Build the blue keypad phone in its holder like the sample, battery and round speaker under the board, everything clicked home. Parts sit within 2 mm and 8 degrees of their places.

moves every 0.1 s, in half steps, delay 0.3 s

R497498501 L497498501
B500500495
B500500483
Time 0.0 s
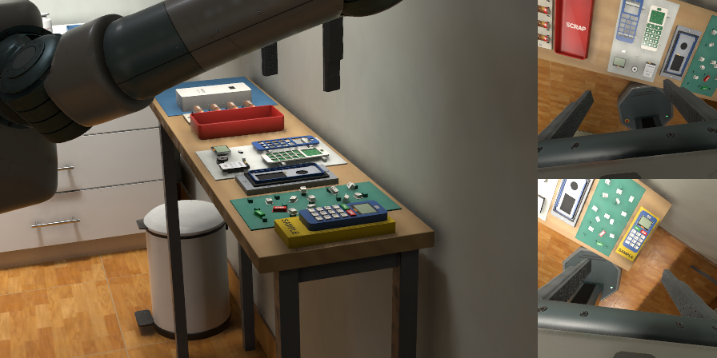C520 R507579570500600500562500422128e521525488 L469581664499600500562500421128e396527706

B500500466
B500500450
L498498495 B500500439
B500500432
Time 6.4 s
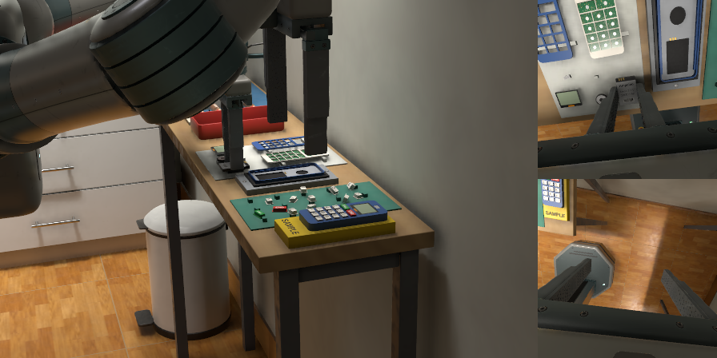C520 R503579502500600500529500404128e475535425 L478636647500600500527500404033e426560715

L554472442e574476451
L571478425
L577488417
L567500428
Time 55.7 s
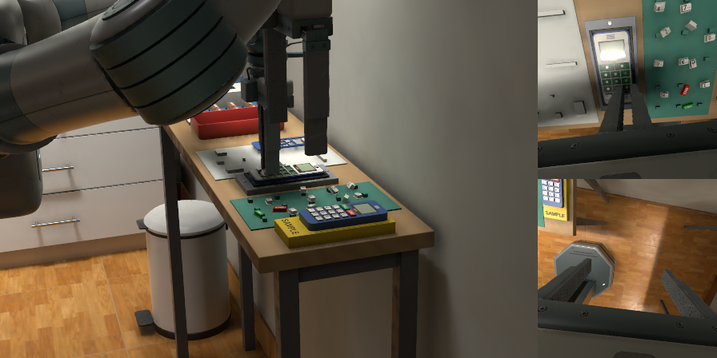C520 R503579501500600500529500404128e475535425 L495632624499600500531500405012e451555696

hold
hold
hold
L499500502499498497500
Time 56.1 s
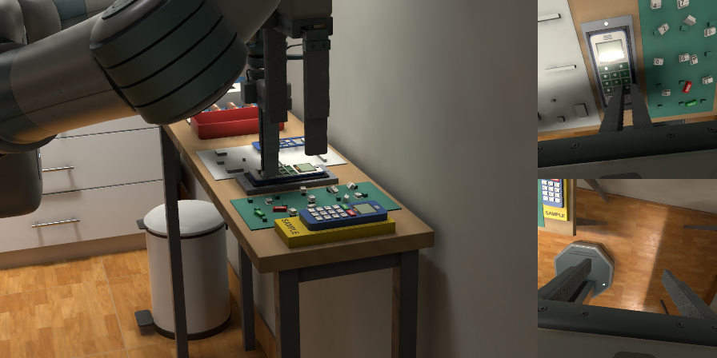C520 R503579501500600500529500404128e475535425 L494633624499600500527500404012e451556696

hold
L499502502
L497504501500498500500
hold
hold
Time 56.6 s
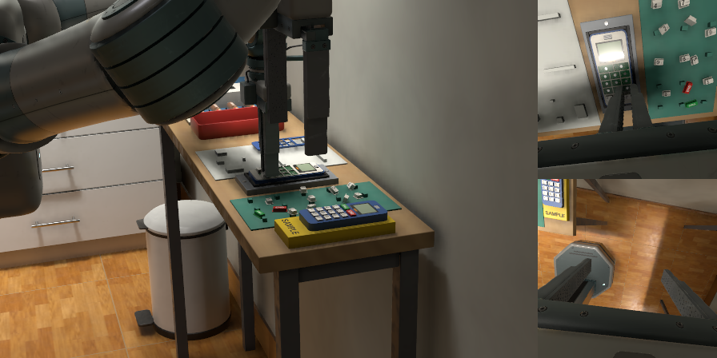C520 R503579501500600500529500404128e475535425 L495633624500600500528500404012e450556697

hold
hold
hold
L499500502500500500508
hold
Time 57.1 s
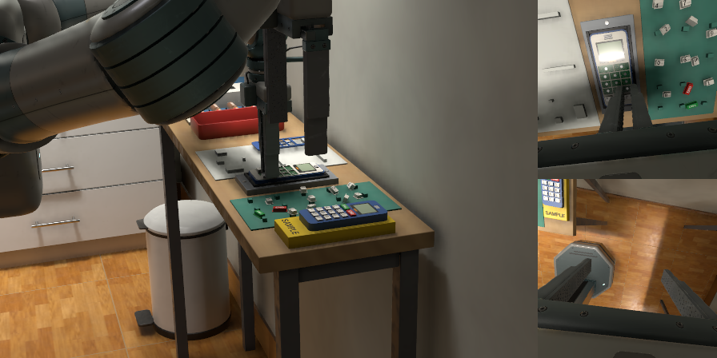C520 R503579501500600500529500404128e475535425 L494634624500600500529500404012e451556697

hold
hold
L497492501
L497484501
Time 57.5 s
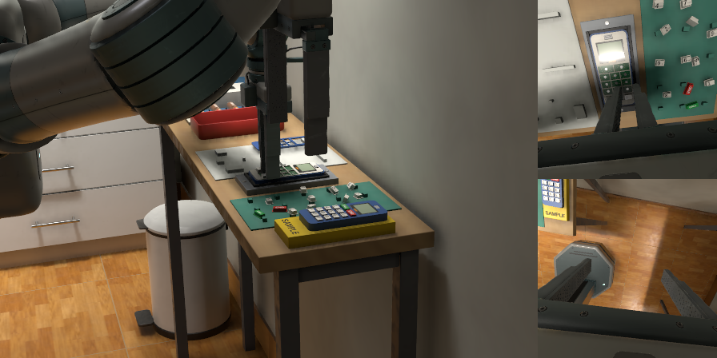C520 R503579501500600500529500404128e475535425 L495634624500600500529500404020e451557697

L507480494500502500500
L522480482500508500500
L549490461500514500500
L579504440500522500500
L588516435500524500500
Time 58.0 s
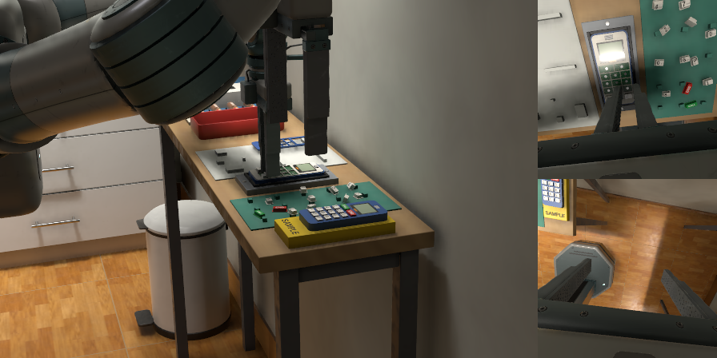C520 R503579501500600500529500404128e475535425 L495632624500600500528500404020e451556696

L574522446501520498500
L548522465499514497500
L522518482
L507514494
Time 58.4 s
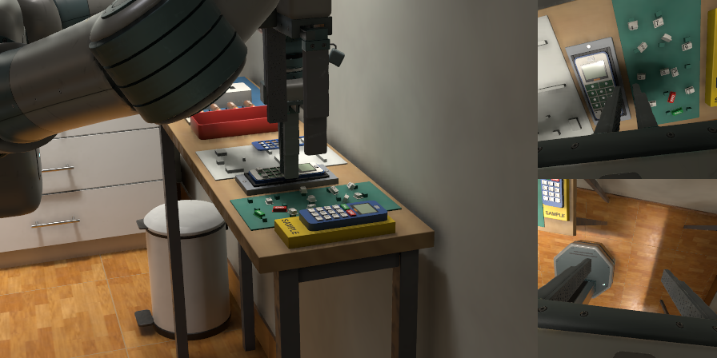C520 R503579501500600500529500404128e475535425 L505632617499600500519500402020e459556688

L503510499
L500508500
hold
hold
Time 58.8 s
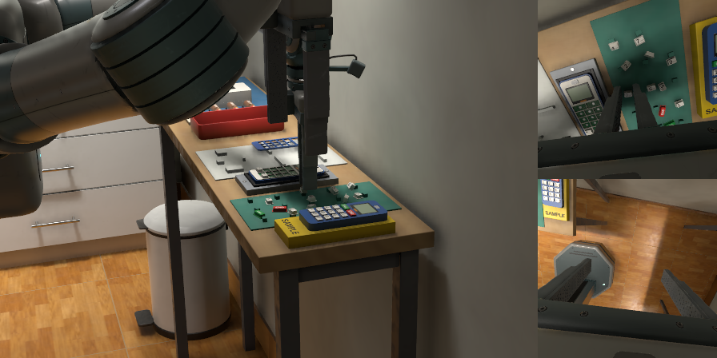C520 R503579501500600500529500404128e475535425 L511635612500600500513500401020e463559682

hold
hold
hold
L497498501500500500490
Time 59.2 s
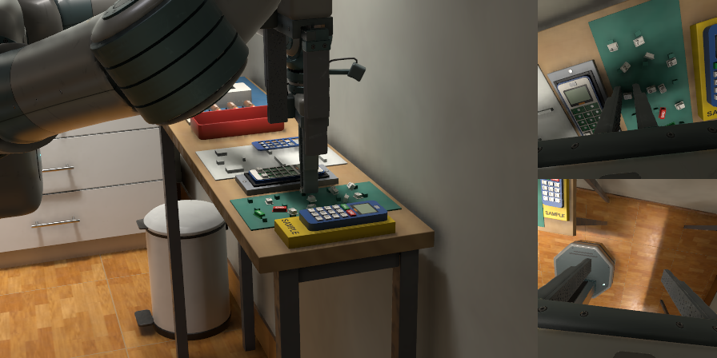C520 R503579501500600500529500404128e475535425 L511636612500600500513500401020e463560682

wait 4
L497494501
L496488503
L488482512500498500500
L474476523500494500500
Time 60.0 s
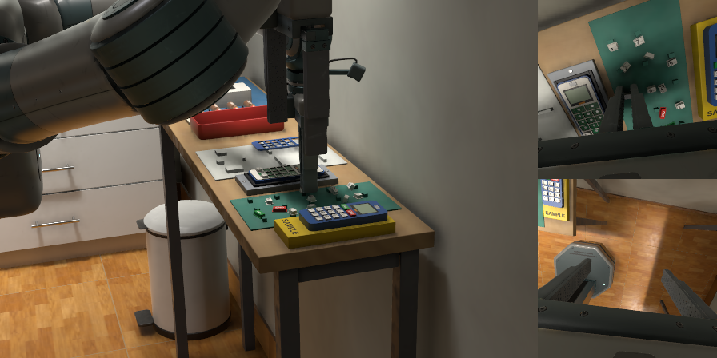C520 R503579501500600500529500404128e475535425 L511636612500600500513500401013e463560682

L450472545500488500500e463480545
L431470562500484500500e445476565
L418476574500482500500
L418486572500482500500
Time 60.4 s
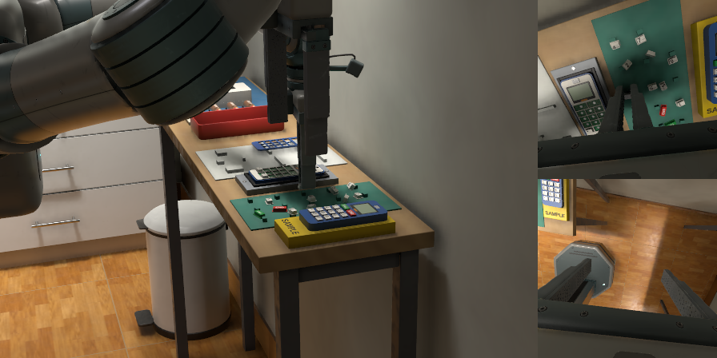C520 R503579501500600500529500404128e475535425 L510635613500600500514500401013e462558684

L433496557500486500500
L454502540499490502500
L474506523
L488508512
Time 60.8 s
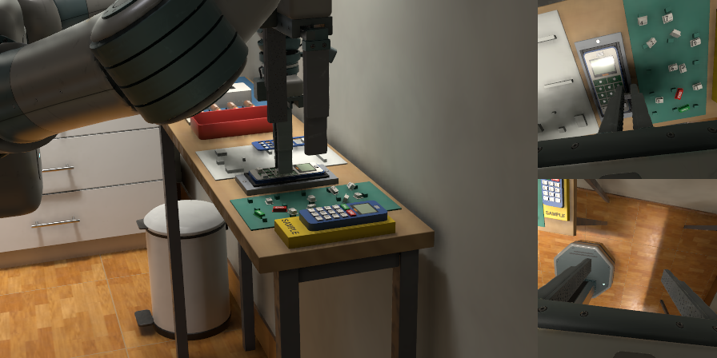C520 R503578502500600500529500404128e475535425 L499631623501600500523500403013e452555695

L494508504502498501500
L496506503
L497504501
L497502501500500500500
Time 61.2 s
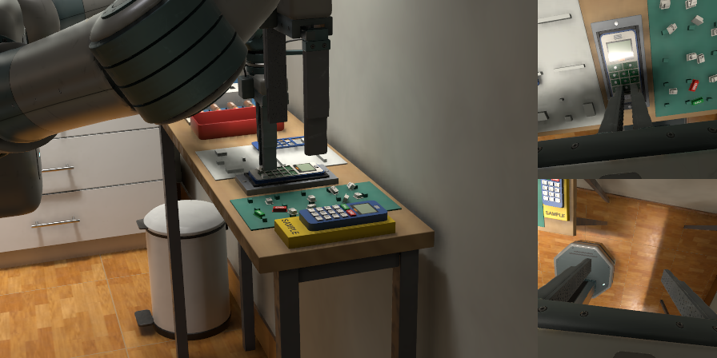C520 R503579501500600500529500404128e475535425 L494632628500600500527500404013e447556700

hold
hold
hold
L497498501500500500507
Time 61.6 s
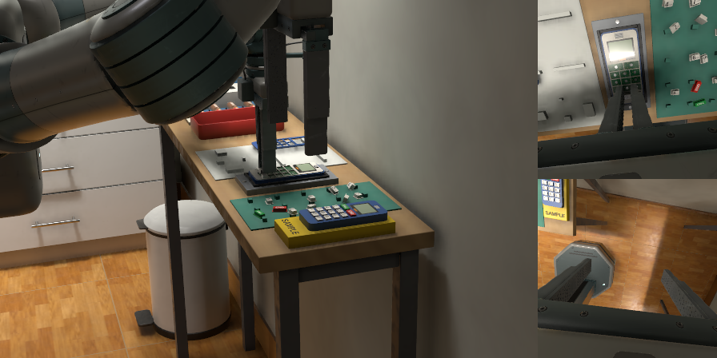C520 R503579501500600500529500404128e475535425 L493633628500600500528500404013e447556699

hold
hold
hold
L500494500
L498484499
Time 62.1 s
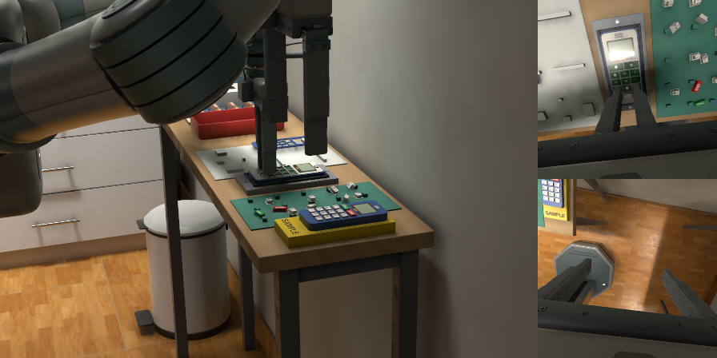C520 R503579501500600500529500404128e475535425 L493633628500600500527500404020e447556699

L501480498500494500500
L505482498499484502500
L514490493497462505500
L526494488496438509500e520498481
L535496483492416512500e520500481
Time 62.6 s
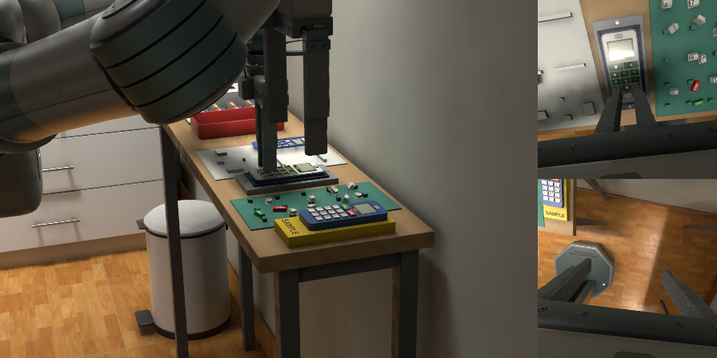C520 R503579501500600500529500404128e475535425 L493631628500600500528500404020e448556699

L539496479490402511500e520504481
L541498479488396512500e517504484
L543498478487392509500e511510490
L543500478485392508500e507510494
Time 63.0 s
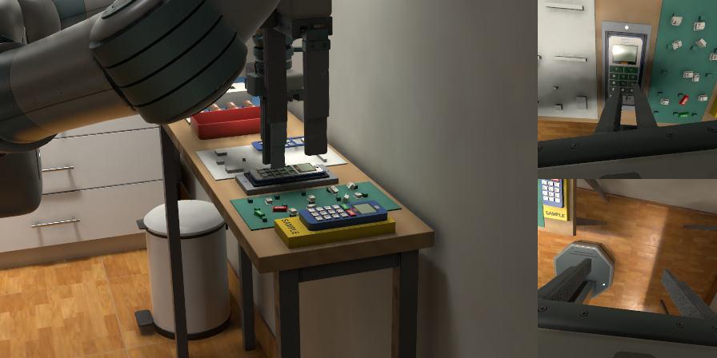C520 R503579501500600500529500404128e475535425 L497630626496600498553500415020e450555697

L543500478484392506500e498512504
L543500478483392503500e495510506
L545500479482392500500e490510511
L544502477481392498500e491506509
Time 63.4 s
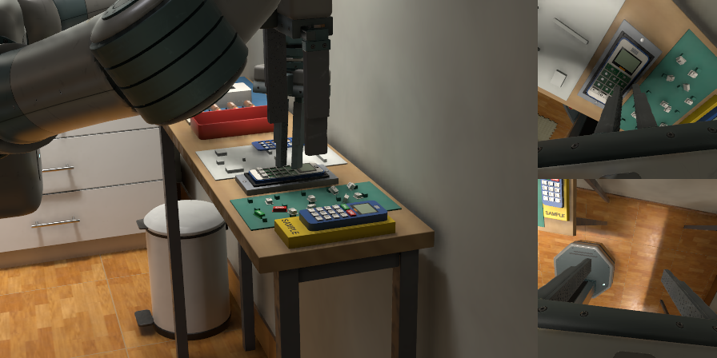C520 R503579501500600500529500404128e475535425 L504630623494599488590500457020e452556695

L544502477482392496500e491504509
L544502477484392492500
L544502477485392491500
L544504477484392488500
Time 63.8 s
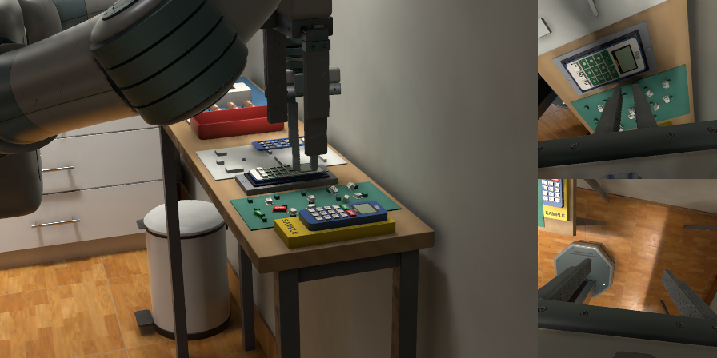C520 R503579501500600500529500404128e475535425 L511630620503598478599500514020e451557696

L544506477486392487500
L542506476487392485500
L542506476490392484500
L544506477493390481500
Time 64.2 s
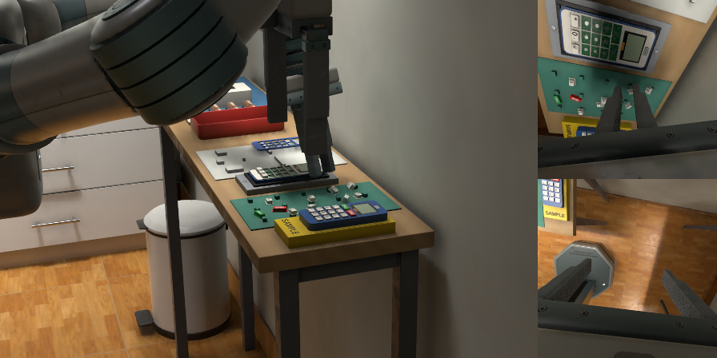C520 R503579501500600500529500404128e475535425 L518631616520595478575499566020e451557696

L544508477496390480500e566506421
L543508478498394481500
L541510479500400482500
L532508484502418486500
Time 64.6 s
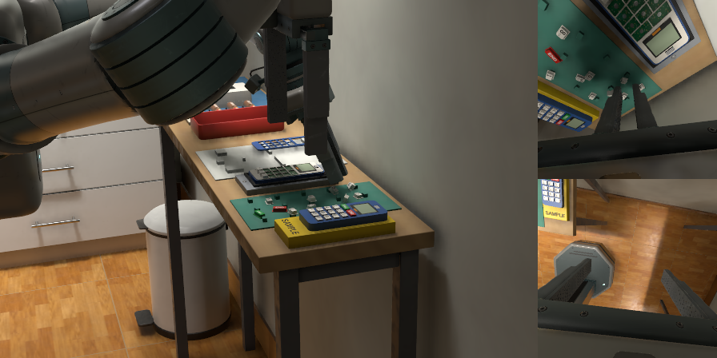C520 R503579501500600500529500404128e475535425 L525633612538592490526500596020e456557691

L521506488503440488500
L512502494502462492500
L505500498
hold
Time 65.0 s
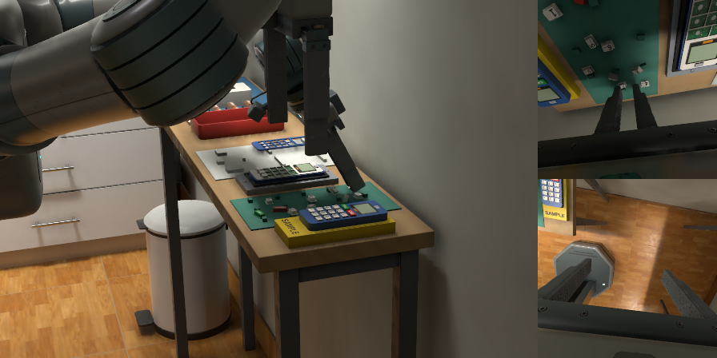C520 R503579501500600500529500404128e475535425 L532635609545588513473500596020e467559676

hold
hold
hold
hold
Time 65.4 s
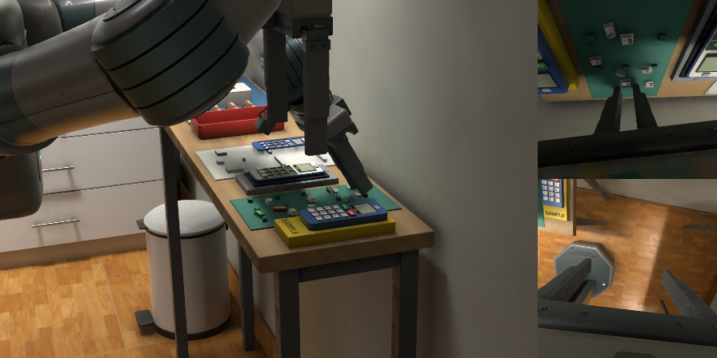C520 R503579501500600500529500404128e475535425 L534635608545587521457500590020e470560671

L499498502500502500500
L499500502
L499502502
L497504501
L497506501
L497506501
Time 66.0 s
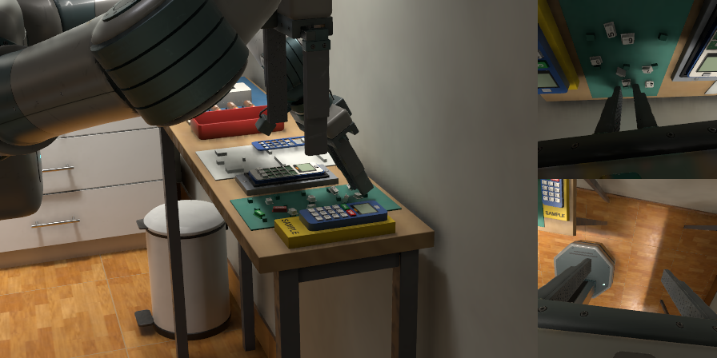C520 R503579501500600500529500404128e475535425 L534635608545587521458500591020e470561671

L497506501
hold
hold
hold
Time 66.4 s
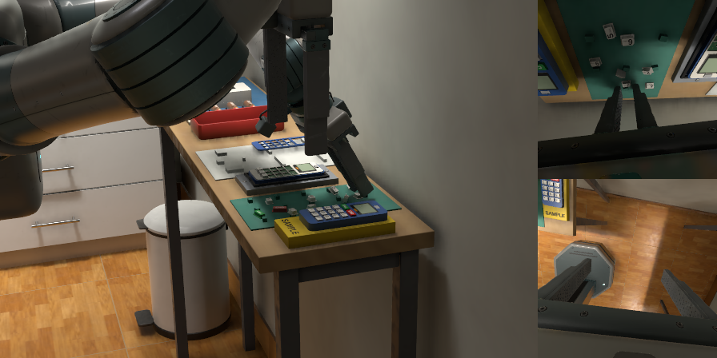C520 R503579501500600500529500404128e475535425 L534636608545587521458500591020e470561671

L497498501500500500490
hold
hold
hold
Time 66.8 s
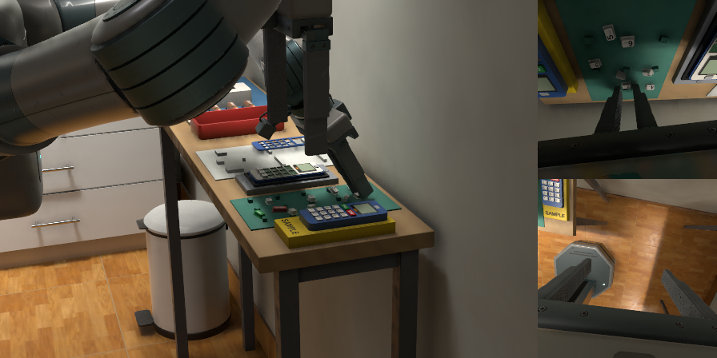C520 R503579501500600500529500404128e475535425 L534637608545587521458500591020e470562671

L499492502
L499482502
L491476505
L479476512500502500500
L456478528500504500500e477482540
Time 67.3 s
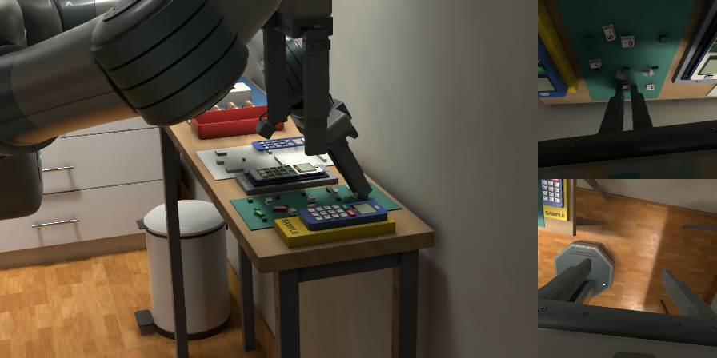C520 R503579501500600500529500404128e475535425 L534637608545587521458500591012e470562671

L429476546500508500500e461480564
L407474562500510500500e444478586
L392474570500512500500e431476594
L385480574500514500500
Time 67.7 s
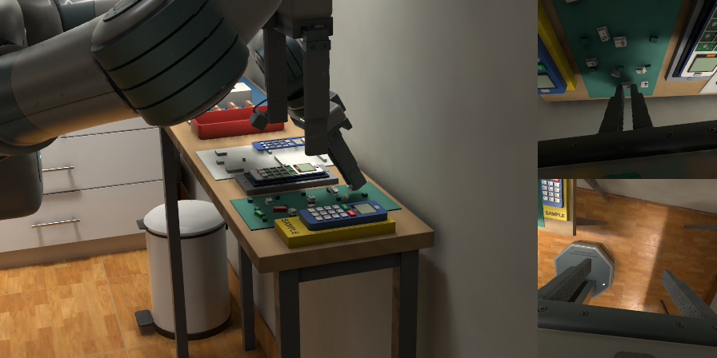C520 R503579501500600500529500404128e475535425 L531633610546587520459500591012e469560673

L383484575499514502500
L385488574499514502500
L392494570499512502500
L408498558502510501500e425498571
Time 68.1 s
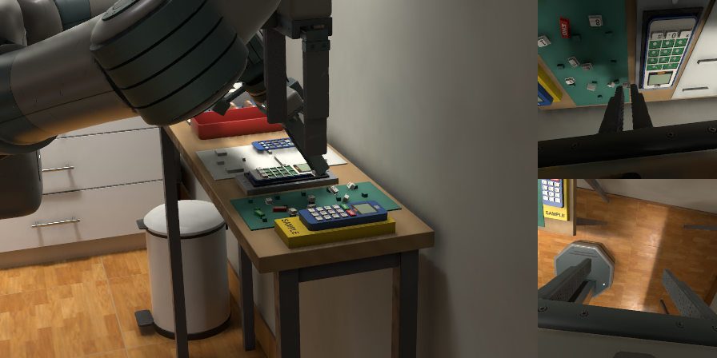C520 R503579501500600500529500404128e475535425 L515630621547586517465500594012e459556687

L434502542
L459504525502504501500
L479506512
L490508506
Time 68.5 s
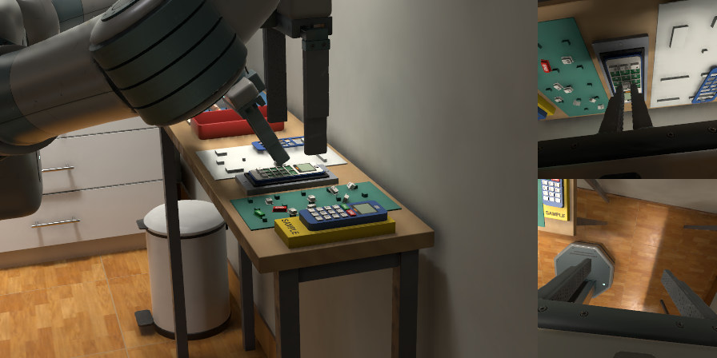C520 R503578502500600500529500404128e475535425 L499629631548586514472500596012e445556701

L494508504
L496506503
hold
hold
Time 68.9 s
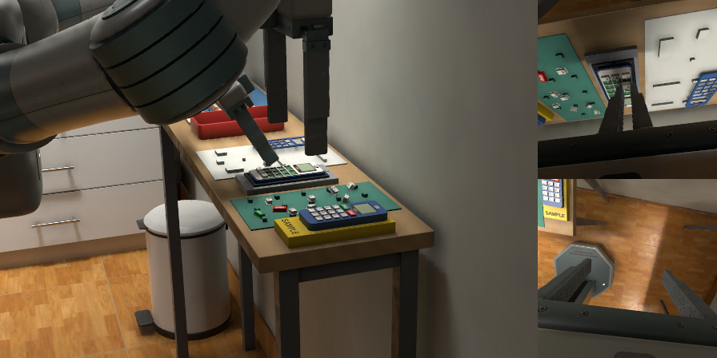C520 R503579501500600500529500404128e475535425 L495630633548586514473500596012e441556705

hold
L498502499
L498506499
L497508501
L497508501
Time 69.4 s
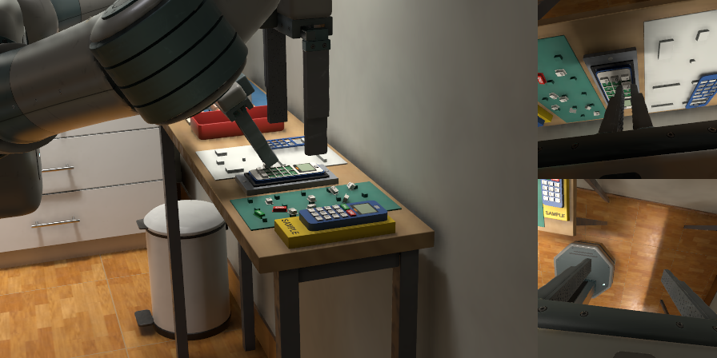C520 R503579501500600500529500404128e475535425 L495631634548587514473500596012e441556705

L497506501
hold
hold
hold
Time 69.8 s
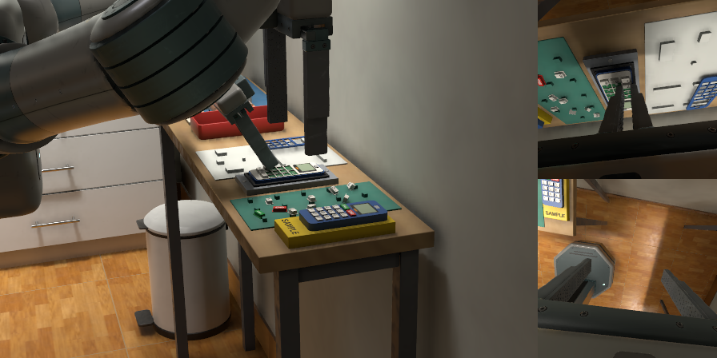C520 R503579501500600500529500404128e475535425 L495632634548587514473500596012e441557705

L497498501500500500508
hold
hold
hold
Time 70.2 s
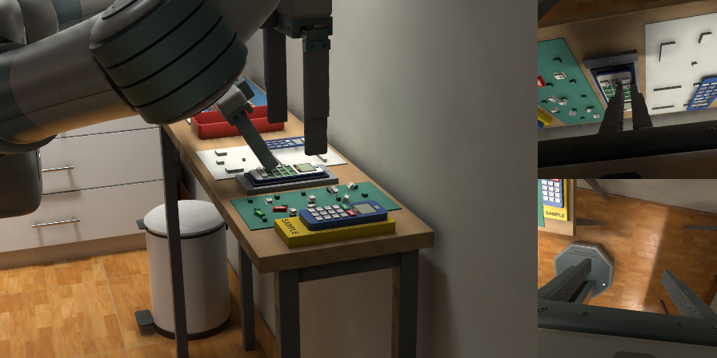C520 R503579501500600500529500404128e475535425 L495632633548587514473500596013e441558705

hold
L499490502
L501482498
L506478487497498505500
L516480470495498511500
L534486441492494521500e559476446
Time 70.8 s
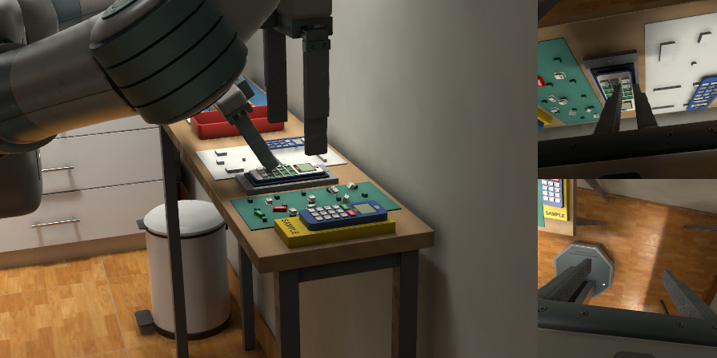C520 R503579501500600500529500404128e475535425 L495632634548587514473499596020e441558705

L552492414491492529500e585478418
L565498391487488536500e600482395
L570504380486488540500
L572512375485488541500
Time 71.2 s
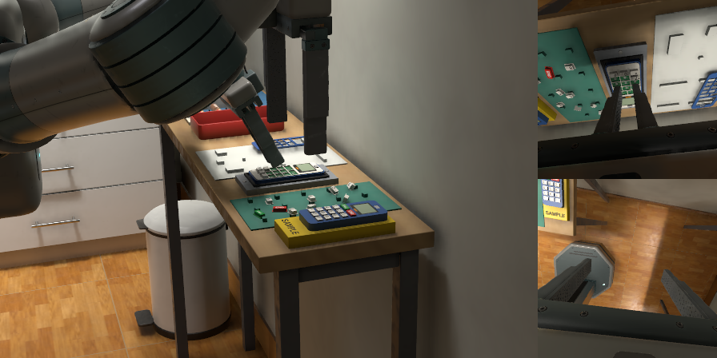C520 R503578502500600500529500404128e475535425 L499629628542590513471500596020e445555702

L571518377484488539500
L569528382485488537500
L561532394485490533500
L547530418488492525500
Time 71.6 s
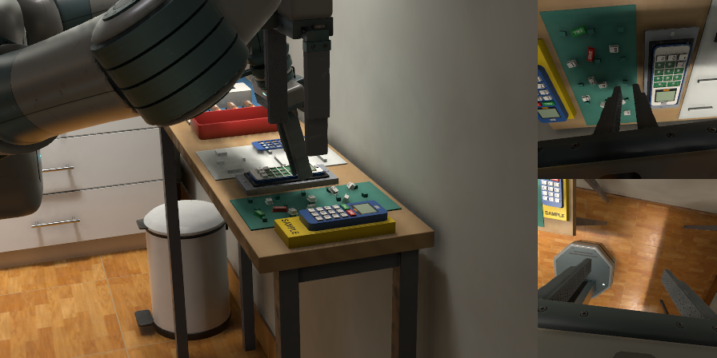C520 R503579501500600500529500404128e475535425 L510630610520598508465499594020e461553685

L530524446491494515500
L515518472
L505514489496498503500
L501510498
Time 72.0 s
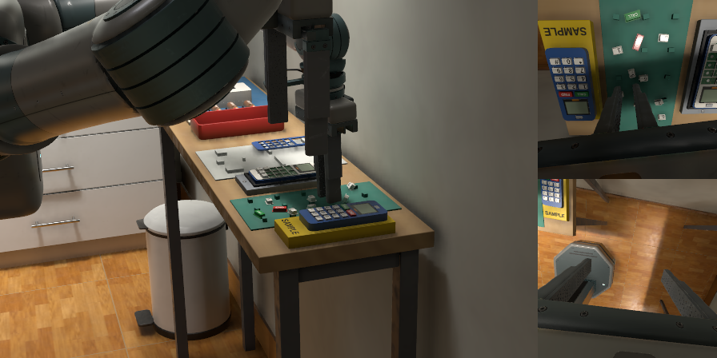C520 R503579501500600500529500404128e475535425 L520635594502600502460499592020e472559667

L500508500
hold
hold
L497500501
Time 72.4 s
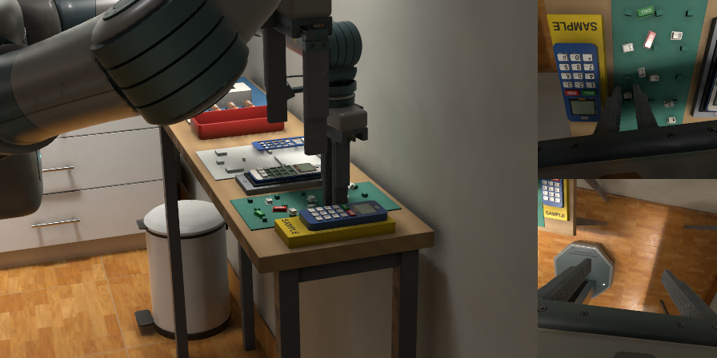C520 R503578502500600500529500404128e475535425 L521637592500600500459500591020e474562663

hold
hold
hold
L497498501500500500490
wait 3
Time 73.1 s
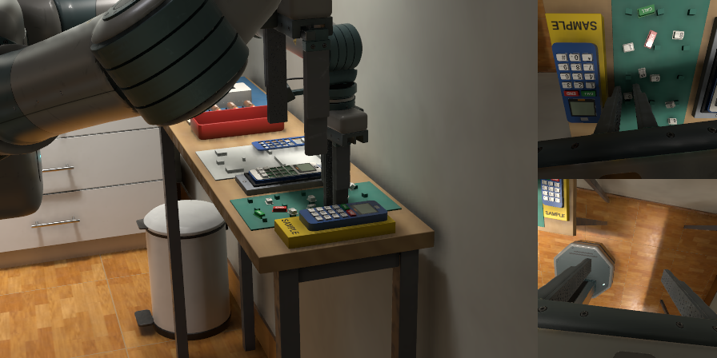C520 R503579501500600500529500404128e475535425 L521638592500600500459500591020e474563663

hold
L497490501
L496480503
L488476512500502500500
L477476525
L458476547500506500500
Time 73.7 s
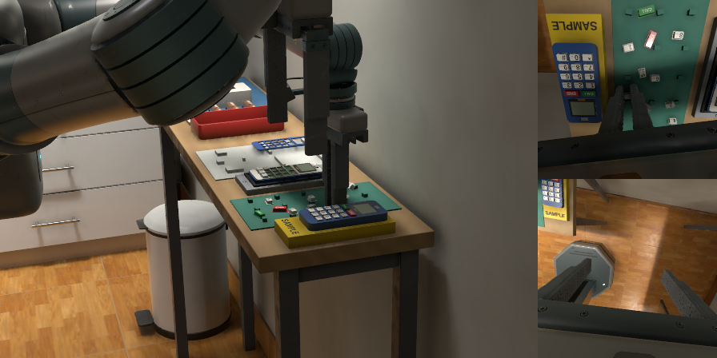C520 R503579501500600500529500404128e475535425 L521638592500600500459500591013e474563663

L442476568500508500500
L427476585500512500500
L419478592500512500500
L415484595500512500500e433486599
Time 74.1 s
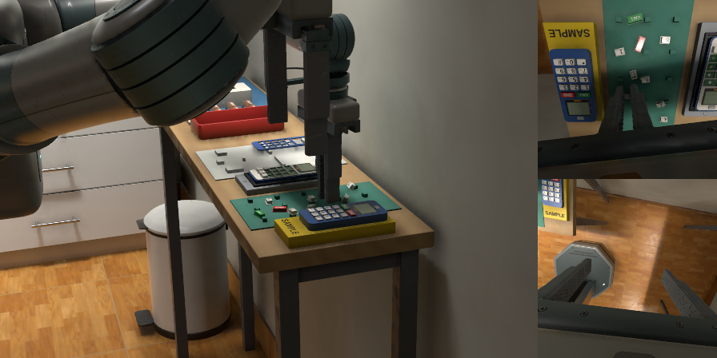C520 R503579501500600500529500404128e475535425 L517634596500600500460500592013e473560666

L415488595500512500500
L418494590499512502500
L426498582499512502500
L441502563
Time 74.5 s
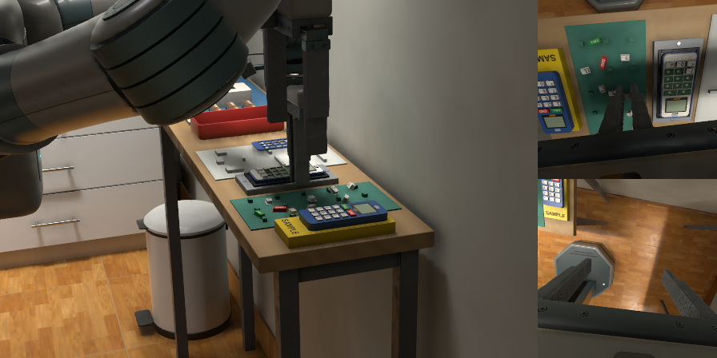C520 R503578502500600500529500404128e475535425 L505631610501600500466500594013e464558681

L460504543502506501500
L478506523
L489506510
L496506505
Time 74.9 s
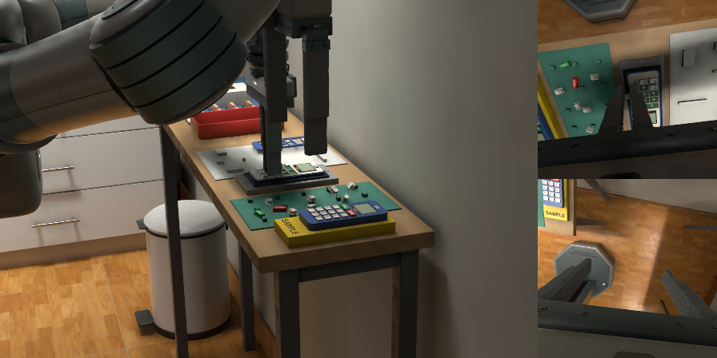C520 R503578502500600500529500404128e475535425 L495631622500600499472501596013e452558695

L496506503
hold
hold
hold
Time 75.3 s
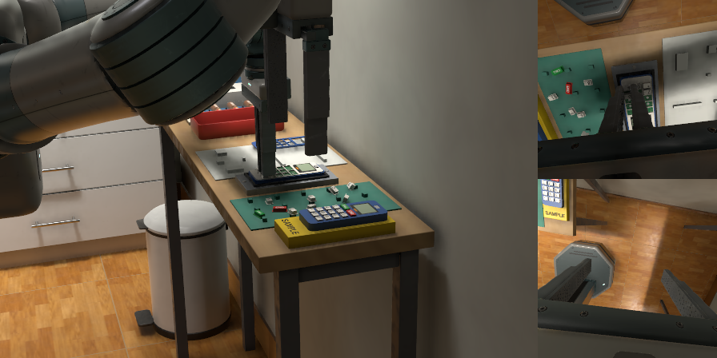C520 R503579501500600500529500404128e475535425 L493632624500600500473500596013e450558697

hold
hold
L497500501
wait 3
L496498500
hold
hold
L497496501
hold
